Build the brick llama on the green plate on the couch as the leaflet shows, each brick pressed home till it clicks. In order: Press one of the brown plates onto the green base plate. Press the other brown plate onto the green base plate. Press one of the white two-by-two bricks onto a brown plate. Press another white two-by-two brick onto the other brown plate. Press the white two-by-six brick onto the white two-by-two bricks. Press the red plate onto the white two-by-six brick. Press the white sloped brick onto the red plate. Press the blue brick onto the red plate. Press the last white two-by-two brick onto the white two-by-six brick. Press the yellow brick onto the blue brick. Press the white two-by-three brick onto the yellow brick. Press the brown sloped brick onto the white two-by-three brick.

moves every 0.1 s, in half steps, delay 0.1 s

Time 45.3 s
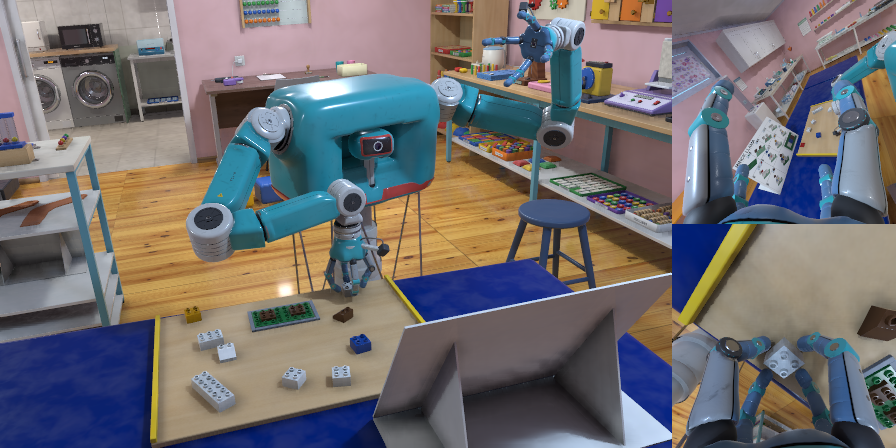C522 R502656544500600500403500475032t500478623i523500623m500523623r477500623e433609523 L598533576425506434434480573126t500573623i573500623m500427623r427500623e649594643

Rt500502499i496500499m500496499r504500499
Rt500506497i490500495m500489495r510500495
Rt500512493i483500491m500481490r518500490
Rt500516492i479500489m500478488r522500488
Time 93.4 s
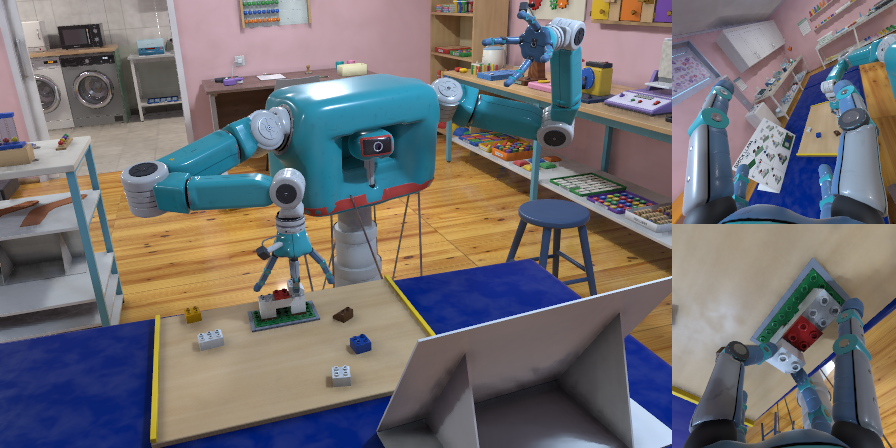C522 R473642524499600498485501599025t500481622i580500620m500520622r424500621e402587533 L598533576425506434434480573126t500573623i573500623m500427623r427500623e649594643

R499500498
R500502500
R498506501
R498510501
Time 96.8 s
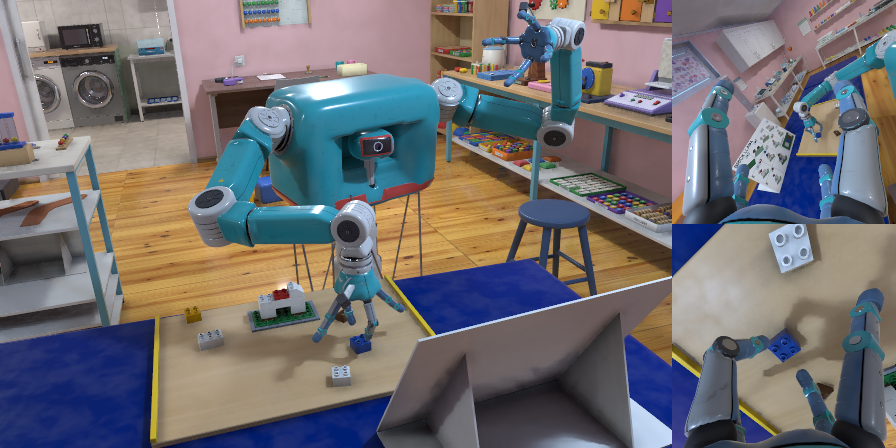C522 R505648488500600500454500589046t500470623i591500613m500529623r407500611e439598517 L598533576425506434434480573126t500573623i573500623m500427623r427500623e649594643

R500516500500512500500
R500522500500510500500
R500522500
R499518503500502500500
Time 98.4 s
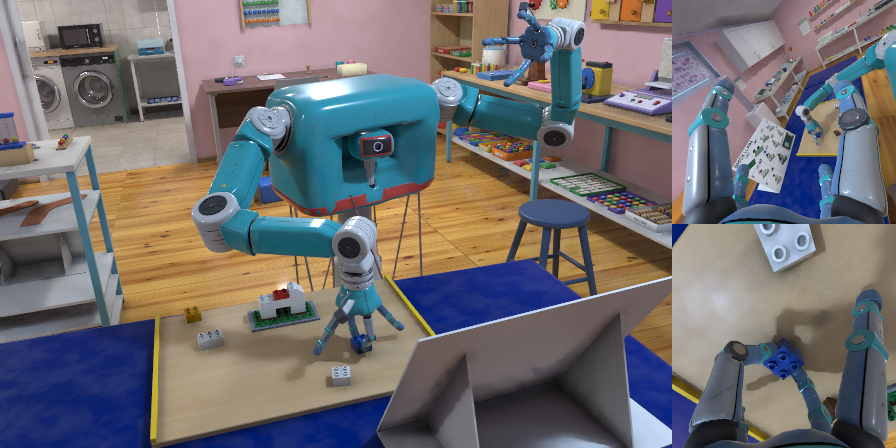C522 R506656488500600500460500592025t500481622i588500615m500519622r415500618e439602518 L598534576425506434434480573126t500573623i573500623m500427623r427500623e649594643

R496486505
R492474507
R483464515500502500500
R470458525500504500500
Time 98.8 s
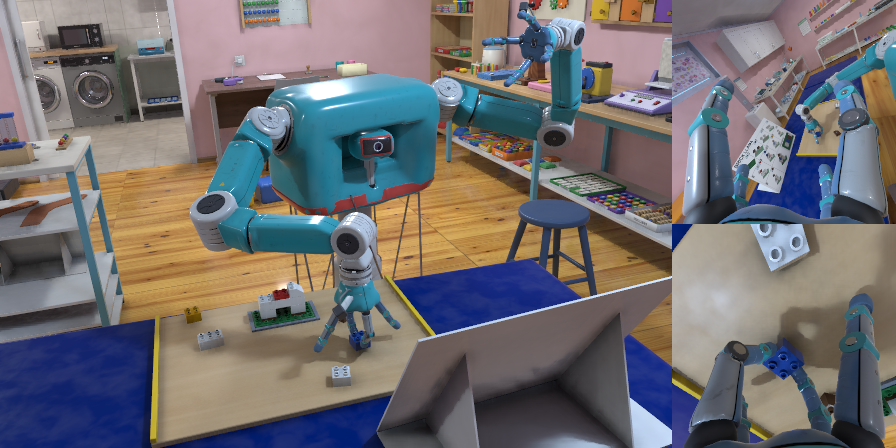C522 R504652489500600500460500592025t500481622i585500617m500519622r419500620e437600518 L598534576425506434434480573126t500573623i573500623m500427623r427500623e649594643

R453454538500506500500
R439452550500506500500
R430452558500508500500
R425456561500508500500
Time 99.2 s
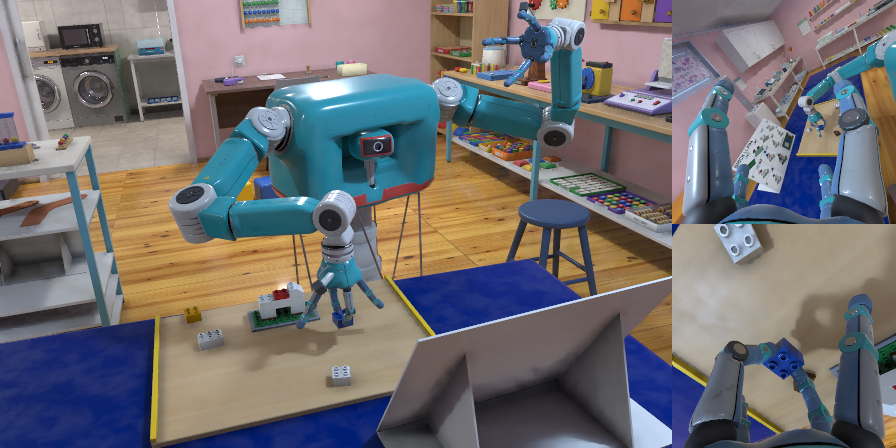C522 R494643498500600499464501593025t500481622i585500617m500519622r419500620e422594521 L598534576425506434434480573126t500573623i573500623m500427623r427500623e649594643

R422462565501508502500
R422468565501508502500
R426474560501508502500
R434482553503506501500e434454546
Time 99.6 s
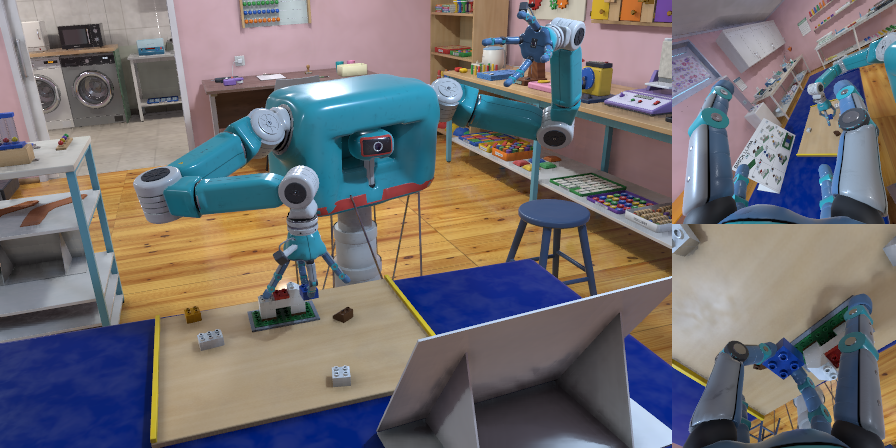C522 R477635512500600499470501596025t500481622i585500617m500519622r419500620e404584530 L598533576425506434434480573126t500573623i573500623m500427623r427500623e649594643

R446492546502504499500
R458502534500504500500
R474508523
R486510511
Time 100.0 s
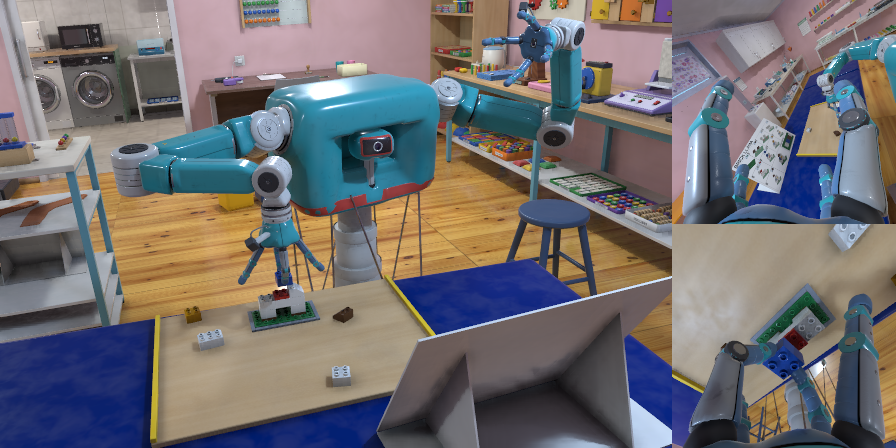C522 R466635521500600499474501596025t500481622i585500617m500519622r419500620e395576538 L598533577425506434434480573126t500573623i573500623m500427623r427500623e649594643

R493506504
hold
hold
hold
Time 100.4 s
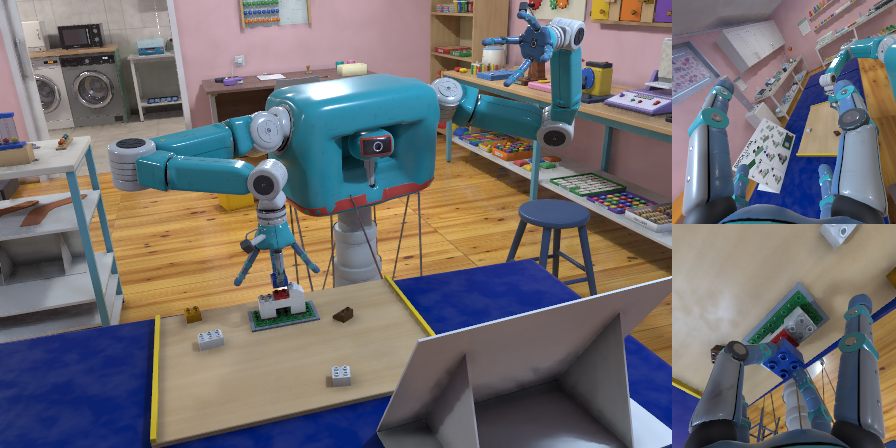C522 R465636522500600500474500596025t500481622i585500617m500519622r419500620e395575539 L598533576425506434434480573126t500573623i573500623m500427623r427500623e649594643

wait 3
R498504501499502498500
R496510500500502496500
R496512500
R500512500
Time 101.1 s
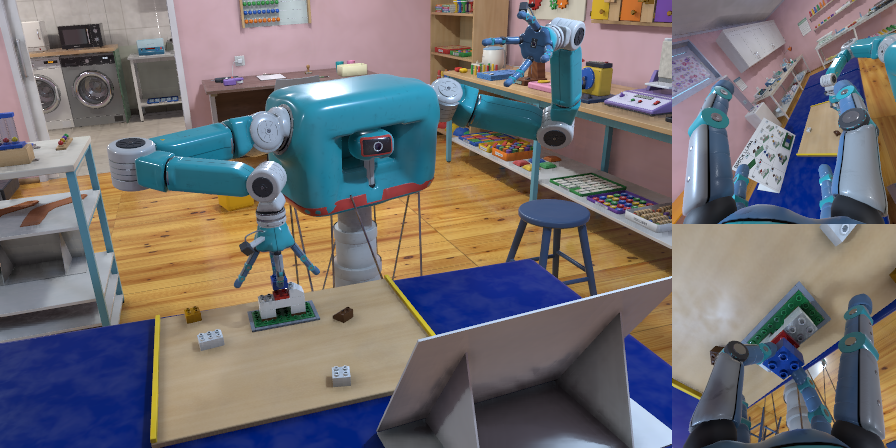C522 R464638522502600500475501597025t500481622i585500617m500519622r419500620e394575540 L598533576425506434434480573126t500573623i573500623m500427623r427500623e649594643

R503508501
R501504502
R501502502
R500504500
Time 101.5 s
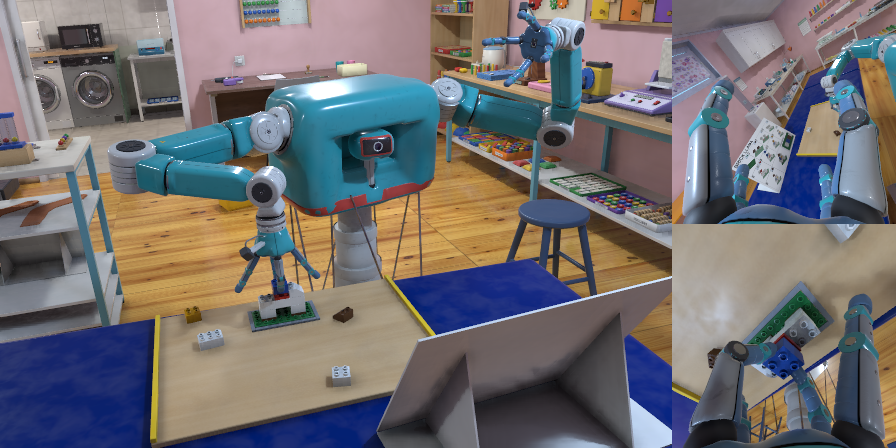C522 R465640522502600500474501597025t500481622i585500617m500519622r419500620e394577539 L598533576425506434434480573126t500573623i573500623m500427623r427500623e649594643

R500508500
R498510501
R498512501
R498516501
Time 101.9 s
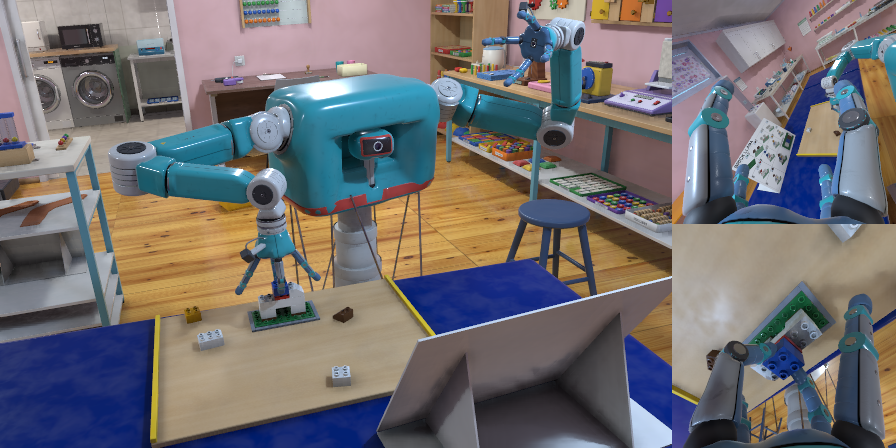C522 R465641521502600499474501597025t500481622i585500617m500519622r419500620e394578539 L598533577425506434434480573126t500573623i573500623m500427623r427500623e649594643

hold
hold
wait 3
R498516501
R498518501
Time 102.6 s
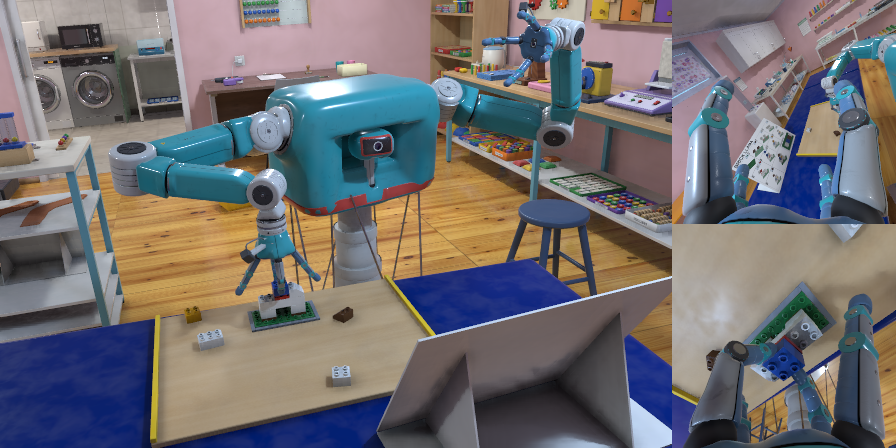C522 R465641521502600499474502597025t500481622i585500617m500519622r419500620e394578539 L598533577425506434434480573126t500573623i573500623m500427623r427500623e649594643

R498520501
hold
R497520502
hold
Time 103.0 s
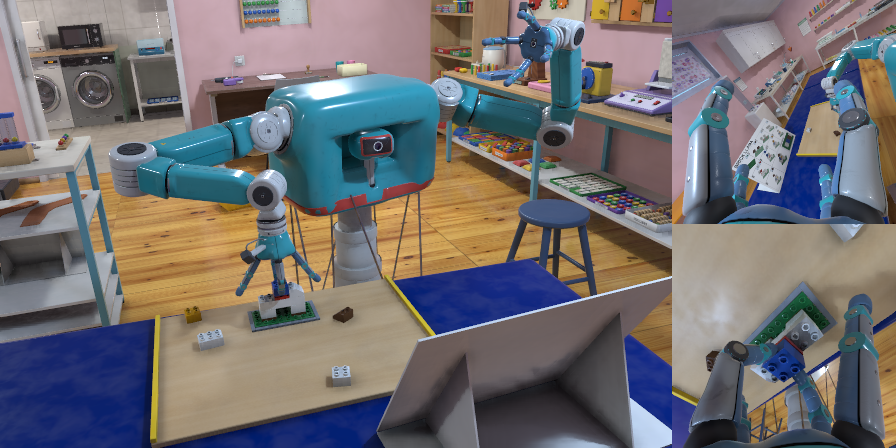C522 R465642521502600499474502597025t500481622i585500617m500519622r419500620e394578539 L598533577425506434434480573126t500573623i573500623m500427623r427500623e649594643

hold
R498508504t500519489m500471483r497500498
R498500504t500507497m500489496r499500499
R498500501t500499500m500501500r499500500
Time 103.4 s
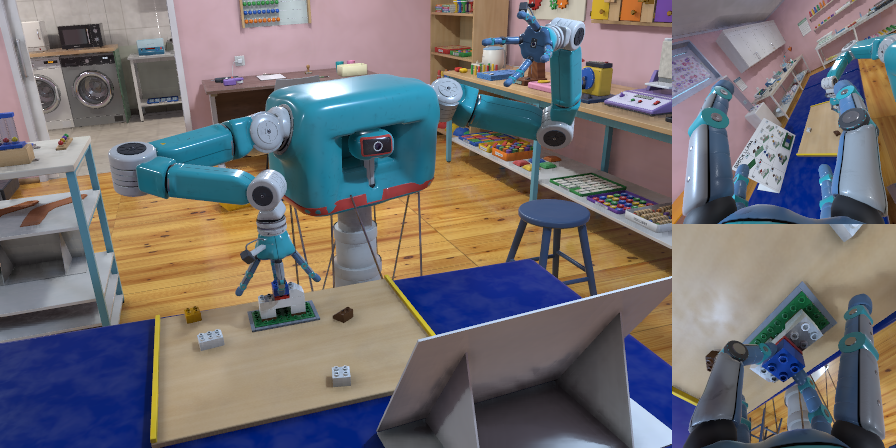C522 R465642521502600499474501597026t500480622i585500617m500519622r420500620e394578540 L598534576425506434434480573126t500573623i573500623m500427623r427500623e649594643

R498500501t500499500m500502500
R498498501t500498500m500503500
R499496503t500497500m500503500
R499484503t500497500i501500499m500504500r498500499
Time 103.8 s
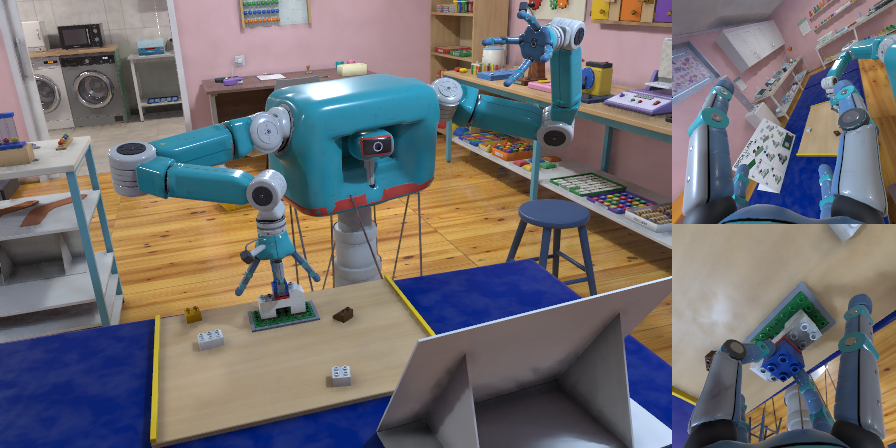C522 R465641522502600500474501597033t500477622i585500617m500523622r418500620e394578539 L598533576425506434434480573126t500573623i573500623m500427623r427500623e649594643

R501474502i503500498m500503500r497500498
R500470500t500498500i505500497m500503500r492500494
R498472501t500502501i512500491m500497501r487500490
R498482501501500502500t500510501m500490501
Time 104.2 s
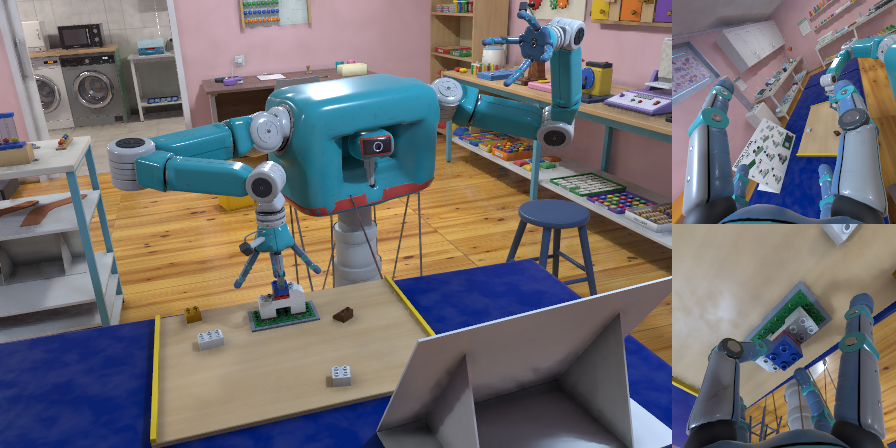C522 R465636522502600500475501597037t500475622i588500615m500525623r414500617e394574540 L598533576425506434434480573126t500573623i573500623m500427623r427500623e649594643

R501494502500500504500m500489501
Rt500503499i504500496m500495498r496500496
R500498500t500503500i503500497m500496500r498500498
Rt500503499i502500498m500495498r499500499
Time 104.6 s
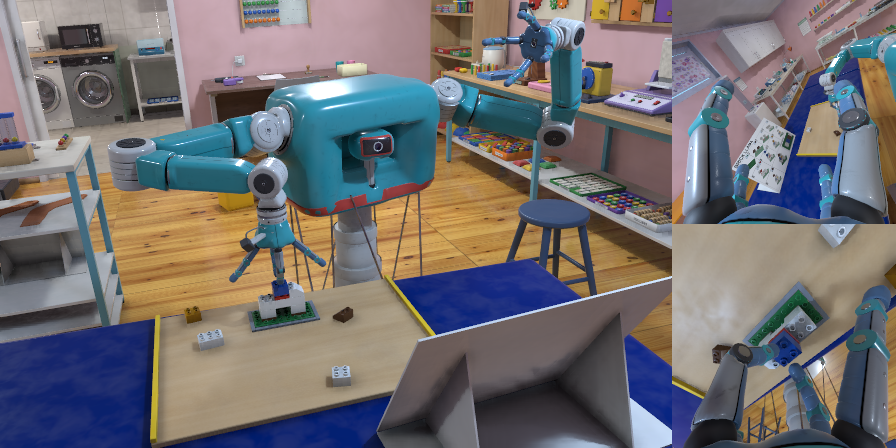C522 R465635522500600500475500597020t500483623i593500611m500517622r405500609e395575539 L598533576425506434434480573126t500573623i573500623m500427623r427500623e649594643

Rt500507498i501500499m500491497r502500502
Rt500501500i503500497m500498500r499500500
Rt500503499i502500498m500496498r502500501
Rt500498501i503500497m500504502r499500499
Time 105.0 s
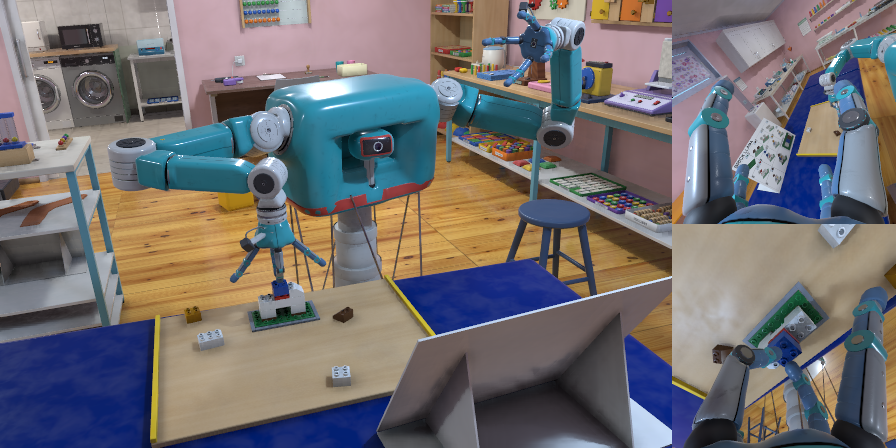C522 R465635522500600500475500597010t500488622i592500612m500511621r406500611e395575539 L598533576425506434434480573126t500573623i573500623m500427623r427500623e649594643

R498502501t500498501r498500498
R498508501
R499510503i506500495
R501508502
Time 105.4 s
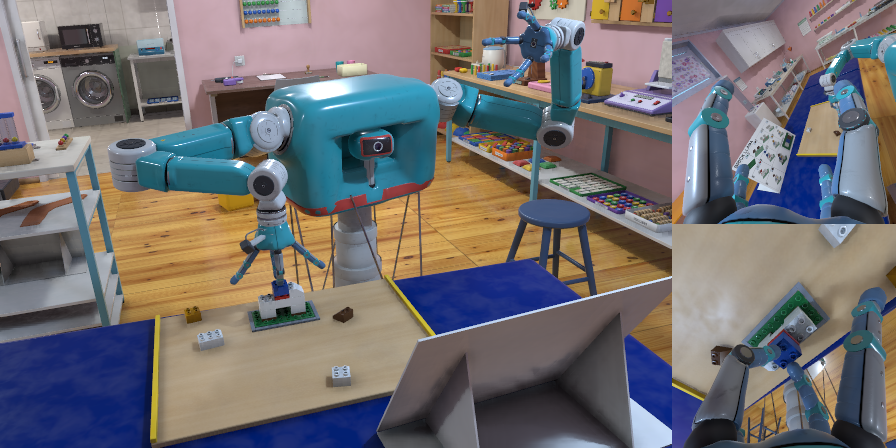C522 R465637522500600500475500597015t500486623i593500612m500514623r406500610e395576539 L598533576425506434434480573126t500573623i573500623m500427623r427500623e649594643

R500506500i503500497
R498506501i502500498
R498508501
R498512501i502500498
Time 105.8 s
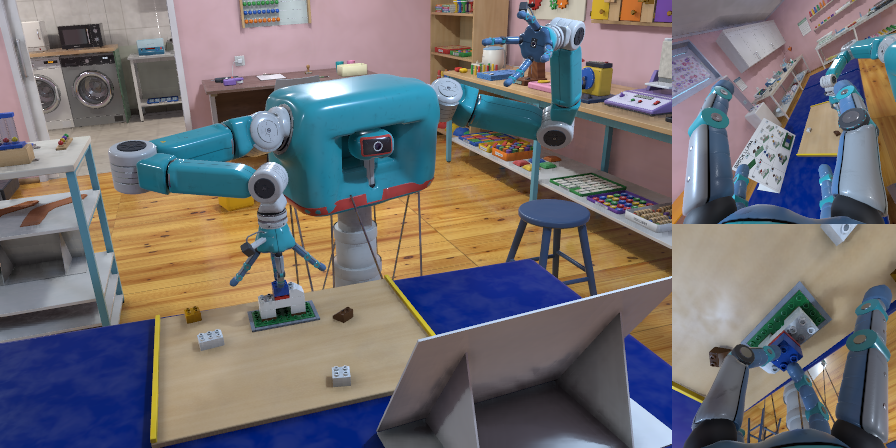C522 R465638522500600499474501597015t500486623i594500610m500514622r406500610e395577539 L598533577425506434434480573126t500573623i573500623m500427623r427500623e649594643

R498514501i503500497m500501501
R498514501t500499501
R498516501
R498520501t500498502i502500498m500501502
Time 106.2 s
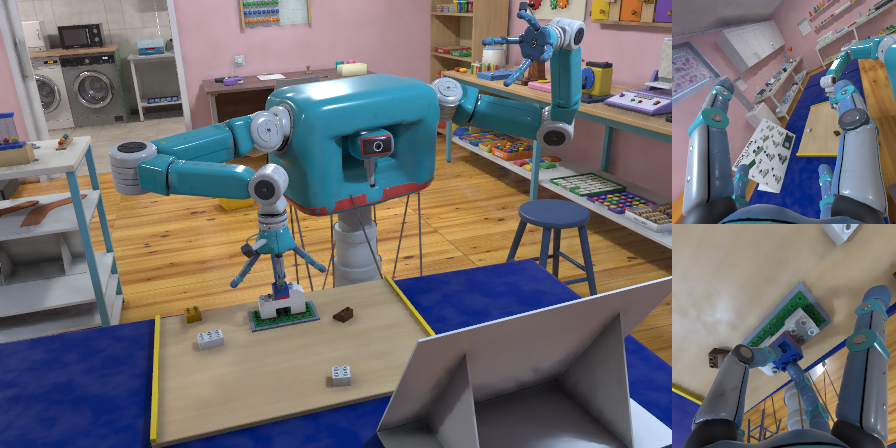C522 R465639521500600499474501597014t500487622i594500610m500514622r405500610e395577539 L598533577425506434434480573126t500573623i573500623m500427623r427500623e649594643

R499500498500500500500t500501500m500498500r499500499
R498498501t500504498i500500499m500493497r501500500
Rt500508496i497500502m500487494r504500503
R498500501i495500504r505500504
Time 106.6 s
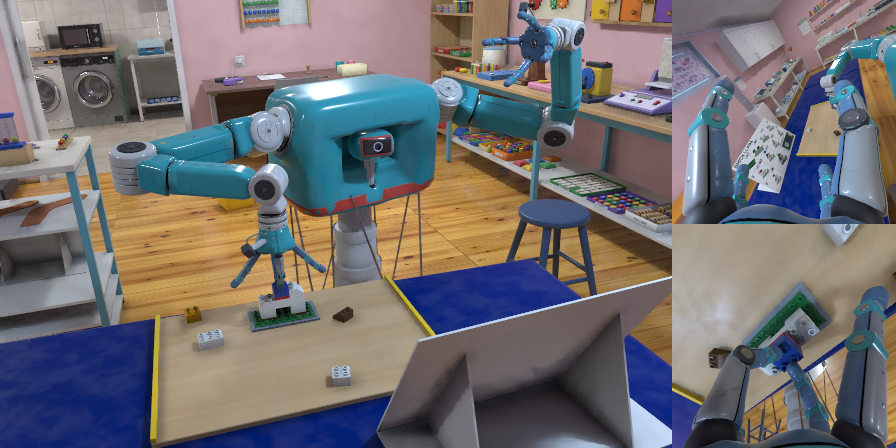C522 R465639522500600499474501597009t500489621i591500613m500512621r409500613e395577539 L598534576425506434434480573126t500573623i573500623m500427623r427500623e649594643

Ri495500503m500490495r505500503
Ri497500502r503500502
R499500498502500499500
R497498499t500501499i502500498m500495497r498500498
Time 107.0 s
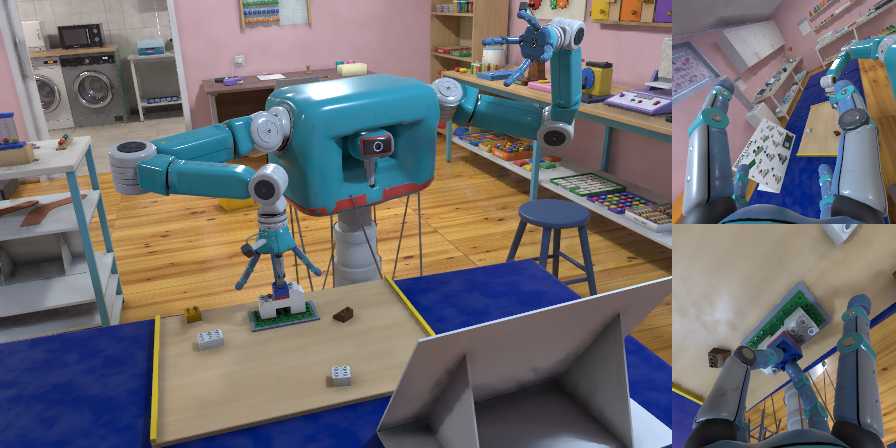C522 R465639522500600500474500597009t500490621i584500618m500512622r417500618e395577539 L598533577425506434434480573126t500573623i573500623m500427623r427500623e649594643

R498496501t500491501i506500496m500506500r494500496
Rt500483502i512500491m500516501r488500491
R500496500t500481502i510500492m500519502r490500492
R500494500t500488501i506500495r494500495
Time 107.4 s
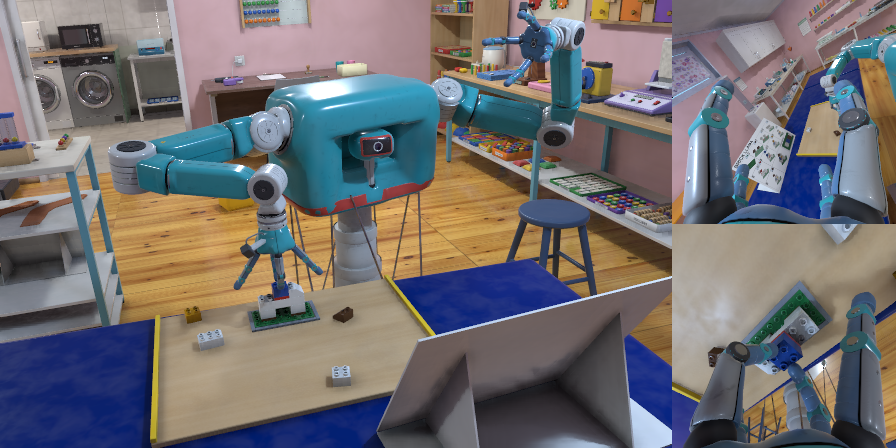C522 R465639522501600500474500597034t500475623i591500613m500522622r409500613e395577539 L598533576425506434434480573126t500573623i573500623m500427623r427500623e649594643

Ri505500496r495500496
R498494501m500503500
R498496501r497500497
Ri501500499
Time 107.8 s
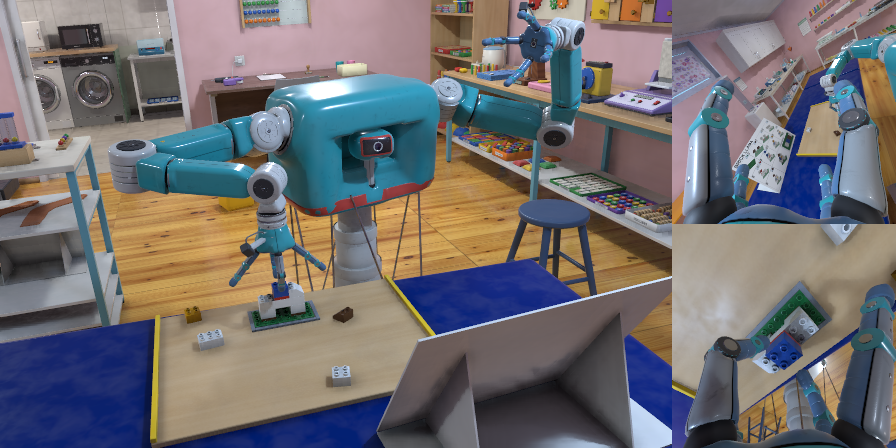C522 R465638522501600500474500597046t500470623i596500609m500530623r404500609e394576539 L598533576425506434434480573126t500573623i573500623m500427623r427500623e649594643

hold
hold
R500492500
R500484500
R503482493
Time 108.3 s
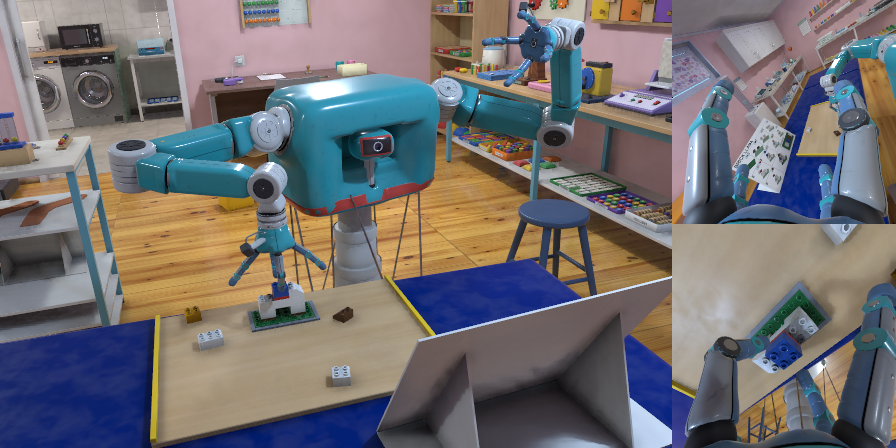C522 R465637521501600500474500597046t500470623i596500609m500530623r404500608e394576539 L598533576425506434434480573126t500573623i573500623m500427623r427500623e649594643

R509484483
R519488465500502500500
R527492451502506499500
R534498436501508497500
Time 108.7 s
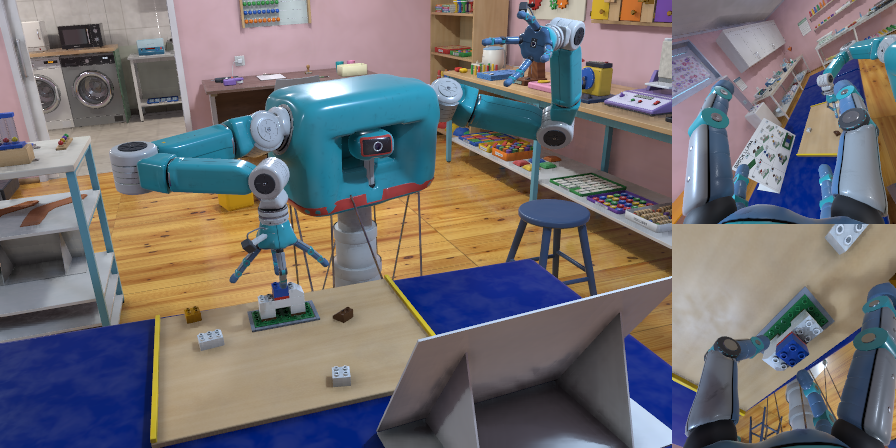C522 R468634516501600500476500597046t500470623i596500609m500530623r404500608e399580535 L598533576425506434434480573126t500573623i573500623m500427623r427500623e649594643

R540504423500510496500
R546508417500512496500
R547510414500512496500
R545512415500512496500
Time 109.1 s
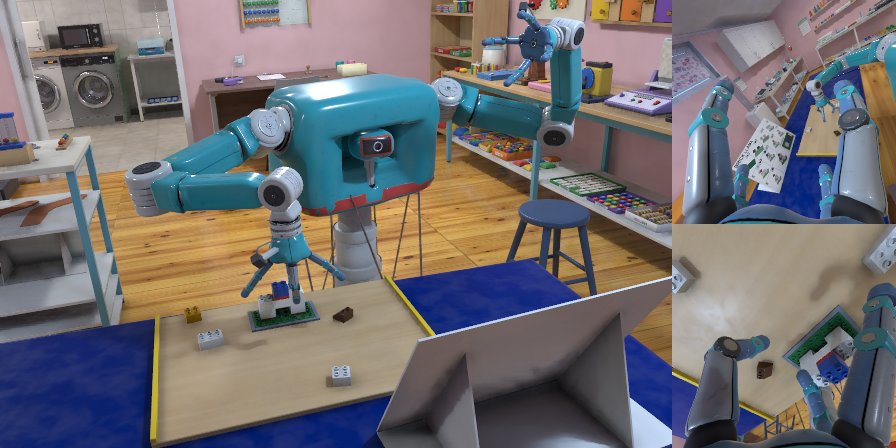C522 R477636499503600501484500599046t500470623i596500609m500530623r404500608e411589527 L598534576425506434434480572126t500573623i573500623m500427623r427500623e649594643

R546516412499512494500
R544520413499512494500
R543522416500512496500
R541522424500512496500
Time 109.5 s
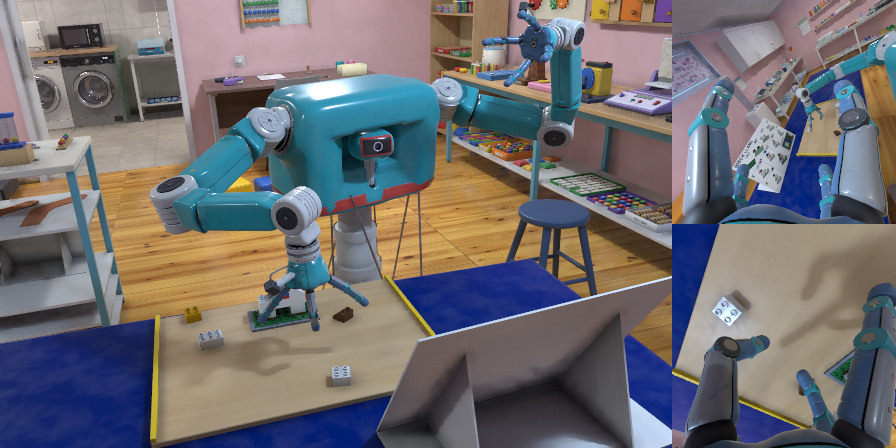C522 R487640480507600501493499600046t500470623i596500609m500530623r404500608e426594520 L598533576425506434434480572126t500573623i573500623m500427623r427500623e649594643

R536522435500510496500
R527522447498508497500
R520522460498506497500
R513520476499504498500
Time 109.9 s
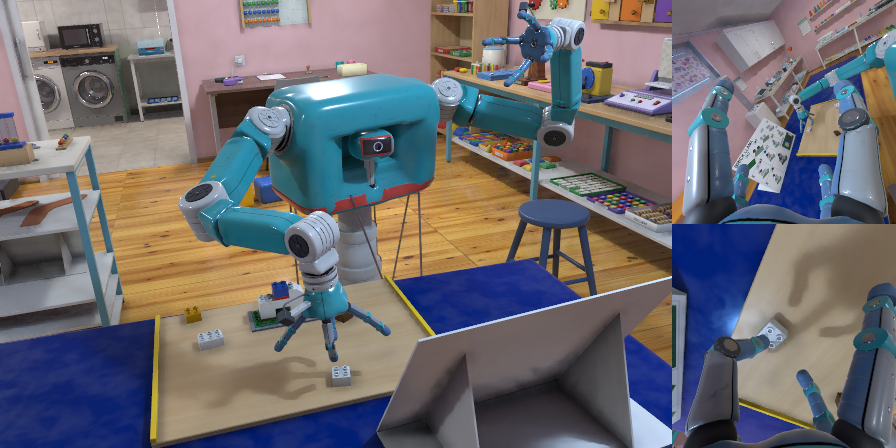C522 R494646466510600501499499600046t500470623i596500609m500530623r404500608e438596516 L598534576425506434434480572126t500573623i573500623m500427623r427500623e649594643

R506516487
hold
R500500500
hold
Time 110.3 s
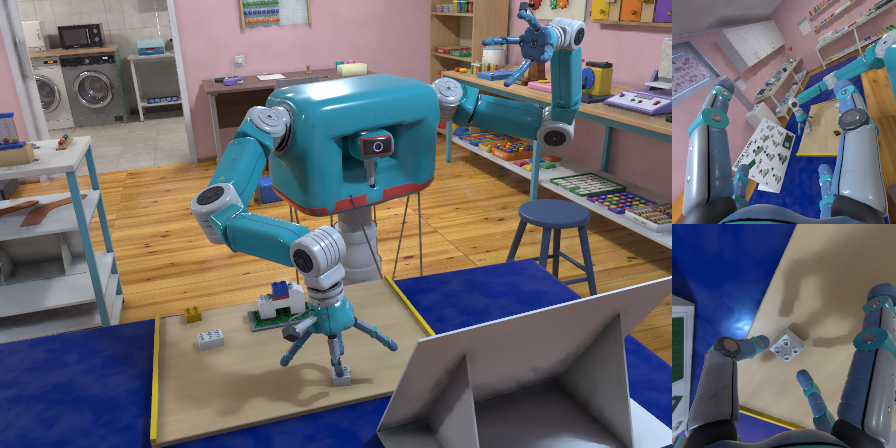C522 R495649463510600501500499600046t500470623i596500609m500530623r404500608e441596516 L598533576425506434434480573126t500573623i573500623m500427623r427500623e649594643

hold
R499506503499496498500
R498514504499490498500
R498518504499490498500
R498518504
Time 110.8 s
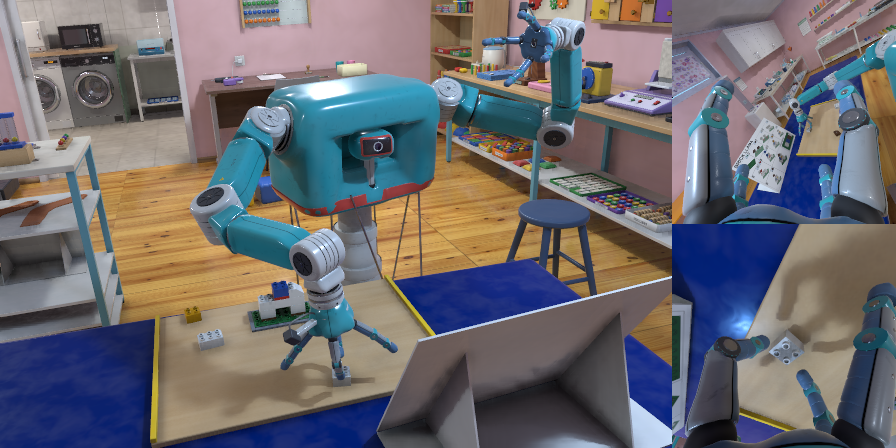C522 R495651464511599501496499600046t500470623i596500609m500530623r404500608e440598517 L598533576425506434434480573126t500573623i573500623m500427623r427500623e649594643

R499516503
R498512501t500504500m500496500
R498506501t500512500m500488500
R498504501t500512500
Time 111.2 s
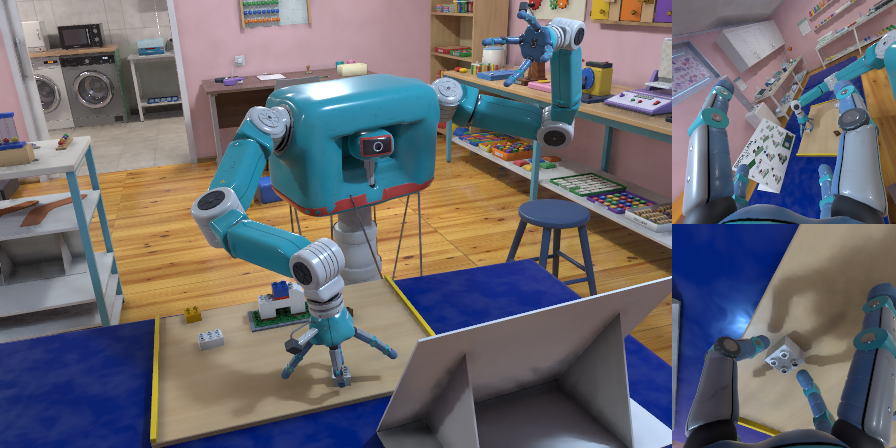C522 R495655464511599501495500600043t500472623i596500609m500528623r404500608e440599517 L598534576425506434434480573126t500573623i573500623m500427623r427500623e649594643

Rt500512500m500488500
Rt500504499m500495499
Rt500512493i497500502m500482490r501500502
Rt500521486i495500504m500469479r503500503
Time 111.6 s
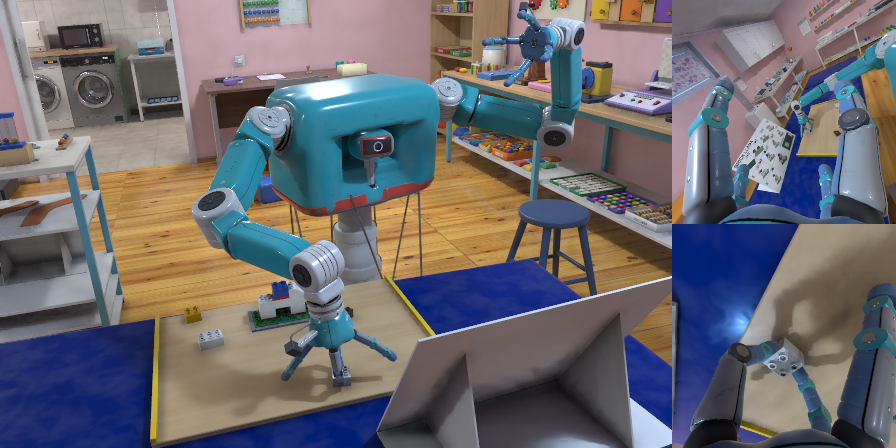C522 R495656464511599501495500600028t500480624i596500609m500522624r404500608e440599517 L598533576425506434434480573126t500573623i573500623m500427623r427500623e649594643

Rt500526482i495500504m500464472r505500504
Ri495500504m500465475r505500504
Rt500526483i495500504m500464474r505500504
Ri494500504r505500504
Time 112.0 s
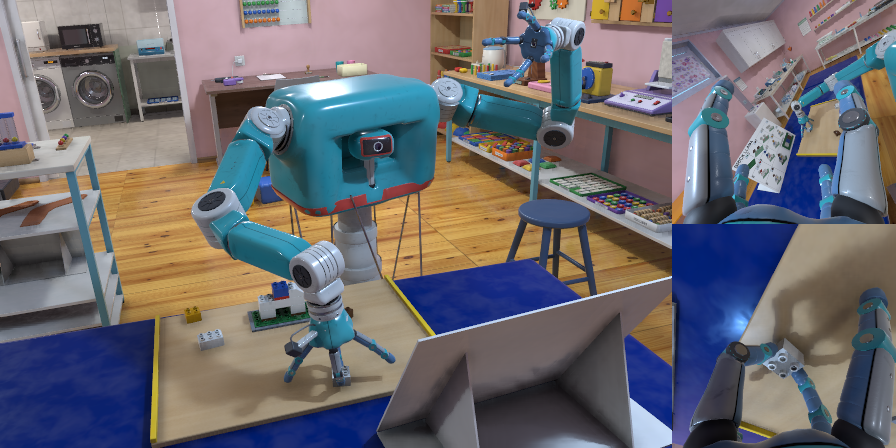C522 R495656464511599501495500600025t500482622i590500613m500520622r408500612e440599517 L598534576425506434434480573126t500573623i573500623m500427623r427500623e649594643

R499494503i494500504r506500504
R498484504i494500504r506500504
R493474509500498500500i494500503r506500504
R486464523i494500503r506500503
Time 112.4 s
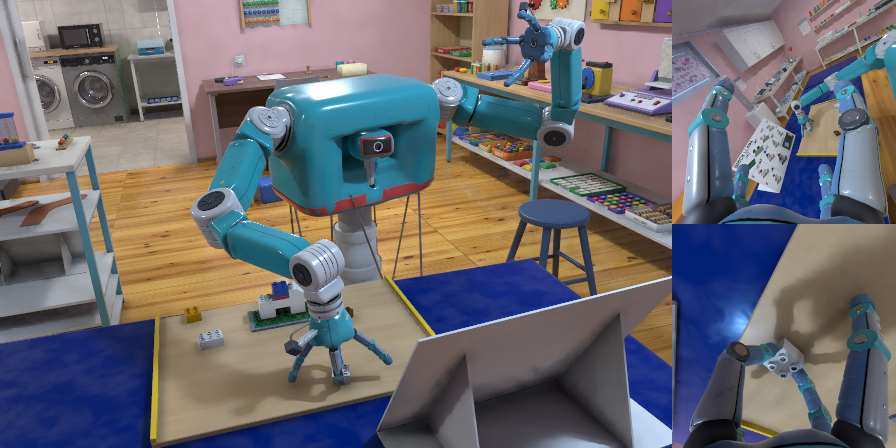C522 R495653464511599501494500600025t500482622i583500618m500520622r415500617e439598517 L598534576425506434434480573126t500573623i573500623m500427623r427500623e649594643

R474460539500496500500i494500503r506500503
R460456554500494500500i495500503r505500503
R452456568500492500500r505500503
R445456577500490500500
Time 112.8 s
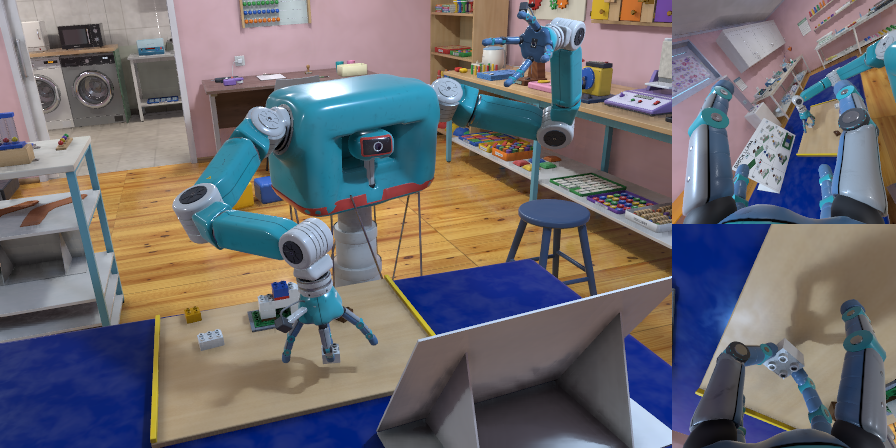C522 R488646473511599501491500600025t500482622i577500621m500520622r421500620e424595521 L598534576425506434434480573126t500573623i573500623m500427623r427500623e649594643

R441458584501490502500
R438462588503490501500e416472543
R438466588502490499500e416464550
R438472588500492500500e421446551
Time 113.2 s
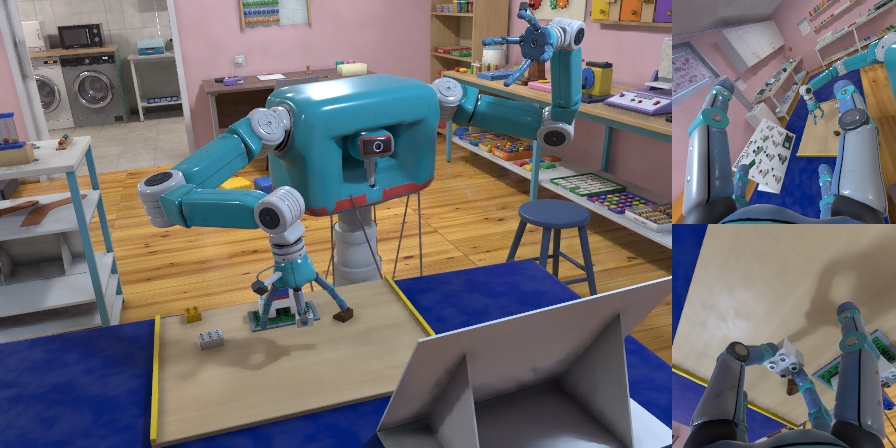C522 R474637494511599501483500599025t500482622i576500622m500520622r424500622e406588530 L598533576425506434434480573126t500573623i573500623m500427623r427500623e649594643

R440474587501492502500
R444480582503492501500
R448486573502492499500
R457494561502494499500
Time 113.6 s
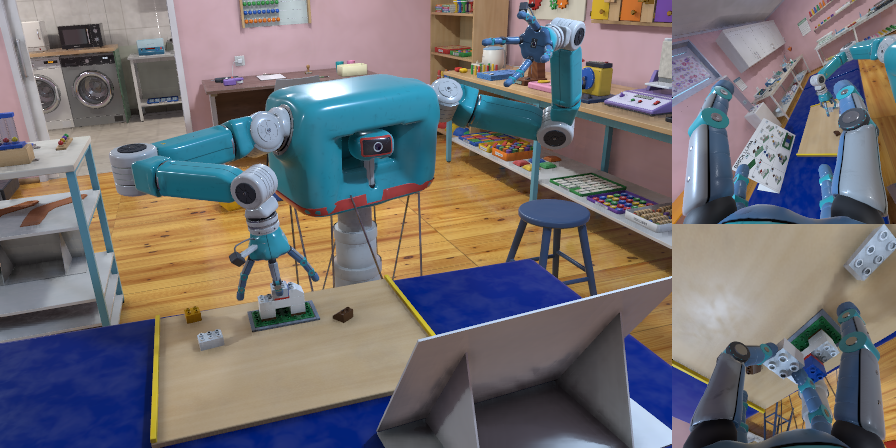C522 R463633510510599502478500597025t500482622i576500622m500520622r424500622e392570543 L598533576425506434434480573126t500573623i573500623m500427623r427500623e649594643

R468500547502494499500
R481506530
R490510518
R495506508
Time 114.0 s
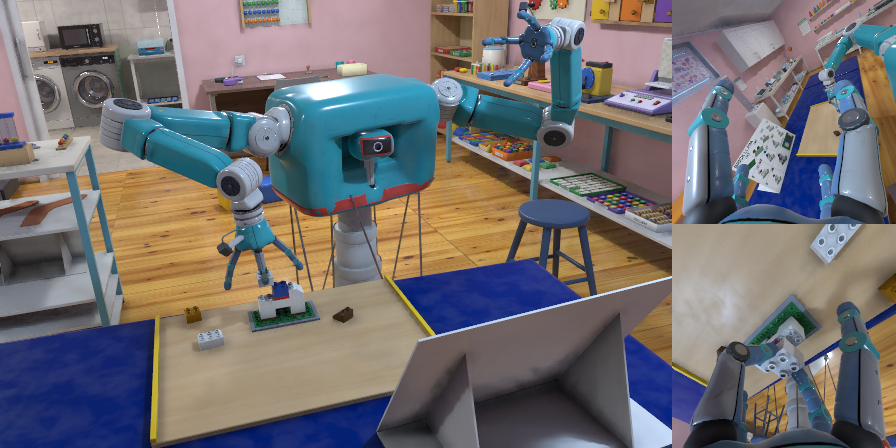C522 R457634519511599503474500597025t500482622i576500622m500520622r424500622e391554548 L598533576425506434434480573126t500573623i573500623m500427623r427500623e649594643

R497500502
R498498501
hold
hold
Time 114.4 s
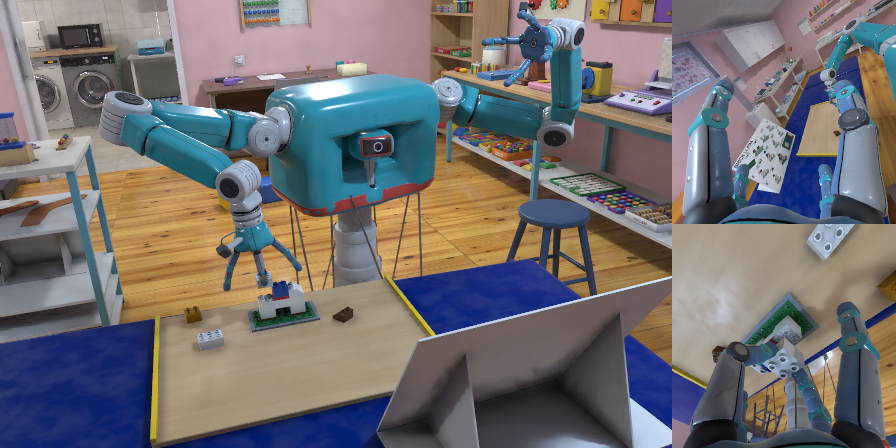C522 R457635519511599503474500597025t500482622i576500622m500520622r424500622e391554548 L598533576425506434434480573126t500573623i573500623m500427623r427500623e649594643

hold
hold
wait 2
R497504499
R496508498
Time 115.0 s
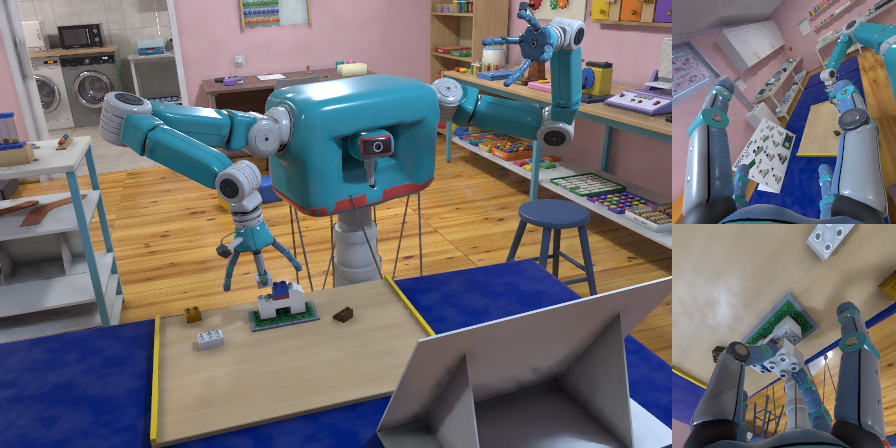C522 R457635519511599503474500597025t500482622i576500622m500520622r424500622e391555548 L598533576425506434434480573126t500573623i573500623m500427623r427500623e649594643

R497512499
R498514501
R501514502
R500514500
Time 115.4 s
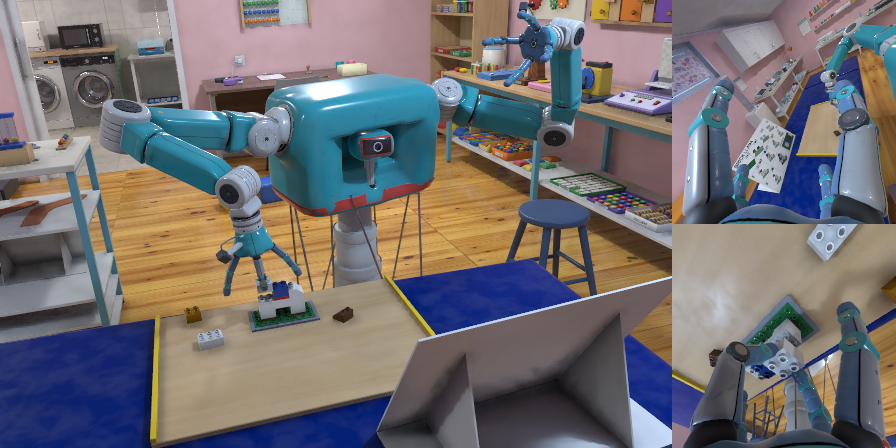C522 R456638519511599503474500597025t500482622i576500622m500520622r424500622e390560548 L598533576425506434434480573126t500573623i573500623m500427623r427500623e649594643

R500514500
R501512502
R499508503
R498506501
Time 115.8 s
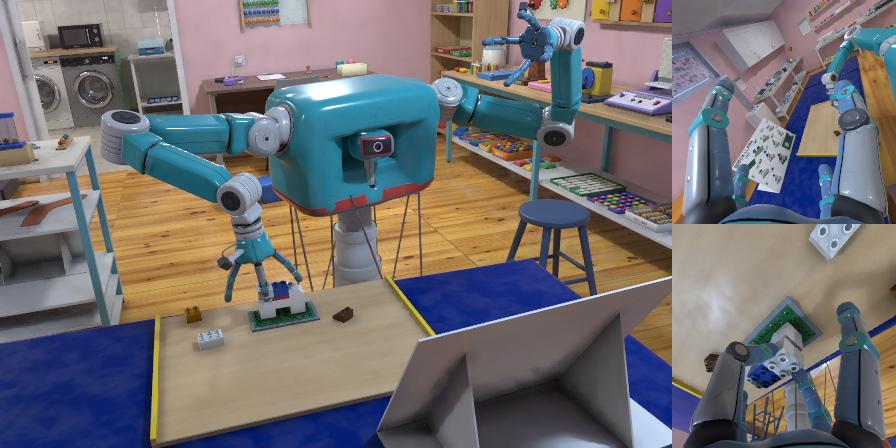C522 R457642519511599503474500597025t500482622i576500622m500520622r424500622e389564547 L598533576425506434434480573126t500573623i573500623m500427623r427500623e649594643

R498508501
R500510500
R498512501
R498514501
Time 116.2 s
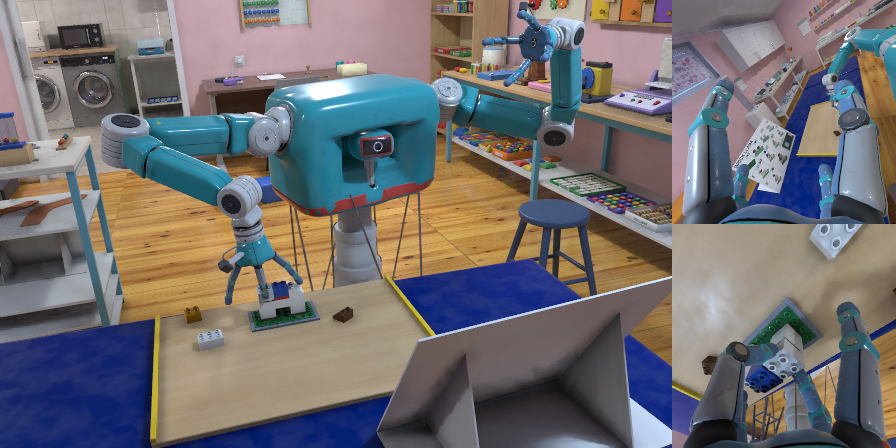C522 R457643519511599503474500597025t500482622i576500622m500520622r424500622e389566547 L598533577425506434434480573126t500573623i573500623m500427623r427500623e649594643

hold
R498508501
Rt500524485
hold
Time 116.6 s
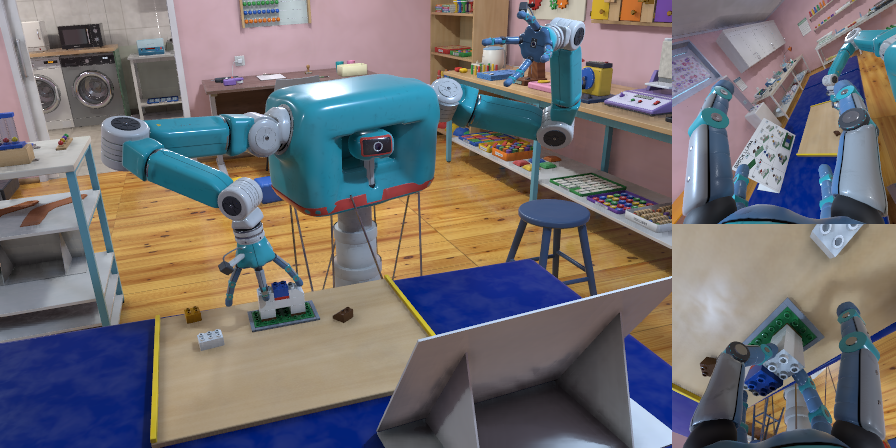C522 R457644519511599503474500597025t500482622i576500622m500520622r424500622e389566547 L598533577425506434434480573126t500573623i573500623m500427623r427500623e649594643

Rt500519489m500471482
R498502501t500507497m500489496
R498498501t500499500m500500501
R498496501t500498500m500502500
